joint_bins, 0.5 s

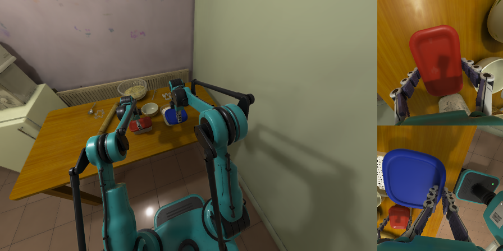R joints -1 29 113 0 90 -91, 608 -169 191, 0 0 -100, -100 -4 0, 11. L joints -6 58 112 1 82 -84, 768 101 71, 13 -3 -99, 99 2 13, 96. Torso joints 79. Camera 48 -27 821, 59 -22 -77, -35 -94 0

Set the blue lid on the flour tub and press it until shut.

128 128 128 128 128 128 0 127 149 109 126 145 129 191 128
